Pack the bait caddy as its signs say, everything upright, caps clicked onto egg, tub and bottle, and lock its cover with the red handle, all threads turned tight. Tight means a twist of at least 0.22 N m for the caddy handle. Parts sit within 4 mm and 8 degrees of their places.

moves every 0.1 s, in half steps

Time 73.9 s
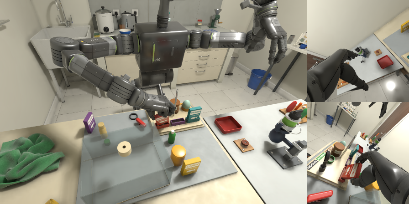C539 R514607357522597511594476523052t515512625i524579625m507580625r490542556l478542551e420555388 L615556396500600500469500595096t515512623i521394624m504394625r487393622l472396602e647560462

R497500492
R496502498496500500500
R493504505492502498500
R494504513487502498500
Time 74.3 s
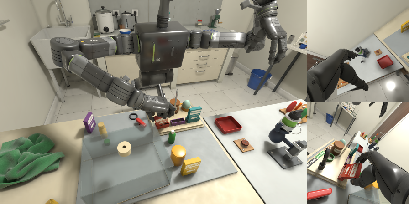C539 R514608356523597508594476523052t515512625i524579625m507580625r490542556l478542551e420555389 L615556396500600500469500595096t515512623i521394624m504394625r487393622l472396602e647560462

R496502513485502499500
R499502515484500501500e487484512
R499504515484500501500e487484512
R501504516483500503500e489488508
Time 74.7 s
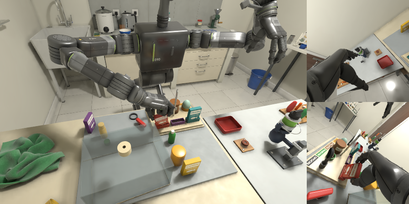C539 R514609359523597498594478525052t515512625i524580625m507580625r490542556l478542551e417553391 L615556396500600500469500595096t515512623i521394624m504394625r487393622l472396602e647560462

R502504514484500505500e495492506
R503504513486500506500e500484504
R504504513487502507500e503480504
R504506513487500507500
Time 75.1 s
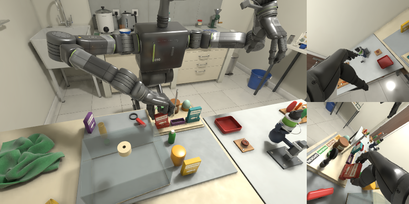C539 R515610361519597488595484526052t515512625i524580625m507580625r490542556l478542551e416550392 L615556396500600500469500595096t515512623i521394624m504394625r487393622l472396602e647560462

R505506512489500508500
R506506510491500509500
R507506508491500509500
R506506510490500511500
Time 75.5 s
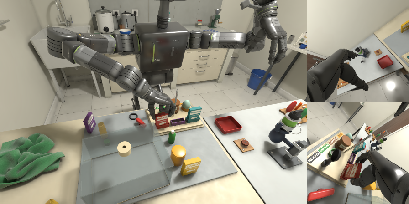C539 R516612362514597482596491527052t515512625i524579625m507580625r490542556l478542551e418547392 L615556396500600500469500595096t515512623i521394624m504394625r487393622l472396602e647560462

R509506509491500509500
R507506508492500507500
R504504506496500504500
hold
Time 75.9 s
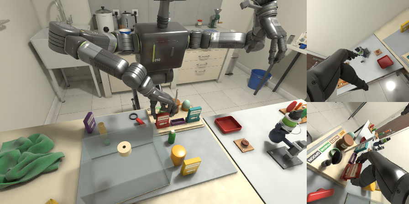C539 R517613363508597477596498527052t515512625i524579625m507580625r490542556l478542551e421543391 L615556396500600500469500595096t515512623i521394624m504394625r487393622l472396602e647560462

hold
R499500502t502517498i499492500m499492499r500501500
Rt501507500i499496500m500496500
R499498502t500499500i500500499m501500500r500499500
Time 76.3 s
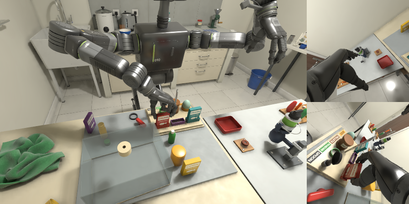C539 R517613363508597477596499527053t515512625i524580626m506580626r490543556l478542551e422542391 L615556396500600500469500595096t515512623i521394624m504394625r487393622l472396602e647560462

Rt500499500i500501500m500501500r500499500
R499496502t500499500i500502500m500502500
R500492500t500499500i500502500m500502500
R502468496t500497500i500503500m500504500
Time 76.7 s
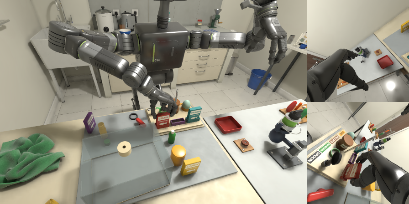C539 R517612363508597477596498527058t515510625i524582625m507583626r490542556l478542551e421543391 L615556396500600500469500595096t515512623i521394624m504394625r487393622l472396602e647560462

R507448486500502500500i500503500r500499502l500499501
R525454454500506500500t500496500i500506500m500505500r500499506l500499503
R546480422499512502500l501497504
R553504399499516502500i500503500l501499506
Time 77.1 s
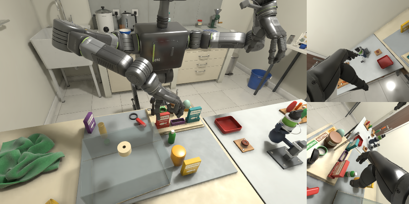C539 R523605352506597476598499522067t515506625i524588625m507588626r490541561l479539554e427540389 L615556396500600500469500595096t515512623i521394624m504394625r487393622l472396602e647560462

R548516394499516502500r500500502l500500504
R536524393500514500500r500500502l500500503
R525526396500514500500r500500502l500500502
R512526408498512499500r500500502
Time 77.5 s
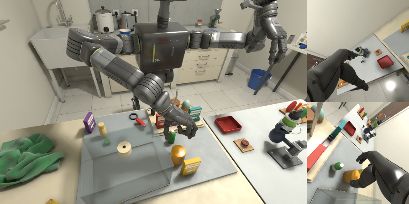C539 R530610331503597477599500512068t515505625i524588625m507588626r490541564l478539558e442545381 L615556396500600500469500595096t515512623i521394624m504394625r487393622l472396602e647560462

R506522429497510501500r500500502l500500502
R500514460
hold
hold
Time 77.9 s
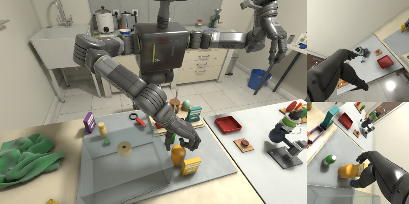C539 R530613323502597476600500509068t515505625i524588625m507588626r490541565l478539560e447549378 L615556396500600500469500595096t515512623i521394624m504394625r487393622l472396602e647560462

hold
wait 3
R497498501
hold
hold
